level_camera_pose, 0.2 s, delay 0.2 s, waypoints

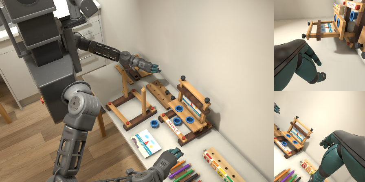R 95 994 511, 26 91 32, 57 -41 71, 96, tips 15 -12 123, 21 106 124, 4 106 125, -13 107 122. L 96 1155 1246, 83 46 31, -47 29 83, 11, tips 15 -28 124, 15 -65 126, 6 -44 74, -10 -40 66. Base. Camera 1366, -2 73 68, 100 3 0
R524749378526591532557459571096t500500500i500500500m500500500r500500500 L524789562583546531453529583011t500500500i500500500m500500500r500500500 B500500500

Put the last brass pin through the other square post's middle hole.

R524749378525591532556459572096 L522814562579552531461505592011t500501500
